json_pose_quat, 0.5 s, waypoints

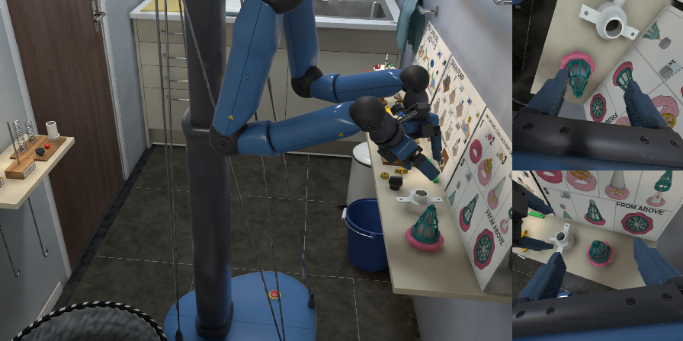R 421 -169 1079, 65 34 -68, 46 -89 0, 94. L 471 -7 994, 24 -17 -96, 92 36 17, 78. Base. Camera 147 -1222 1689, -9 84 -53, 99 12 2
{"right": {"position": [0.421, -0.169, 1.079], "rotation": [0.094, -0.891, -0.217, -0.388], "gripper": 0.094}, "left": {"position": [0.471, -0.007, 0.994], "rotation": [0.149, 0.564, 0.812, 0.001], "gripper": 0.078}, "base": [0.000, 0.000, 0.000]}

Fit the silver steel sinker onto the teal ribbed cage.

{"right": {"position": [0.422, -0.168, 1.079], "rotation": [0.095, -0.891, -0.217, -0.388]}, "left": {"position": [0.458, 0.036, 1.016], "rotation": [0.192, 0.108, 0.968, -0.116], "gripper": 0.081}}
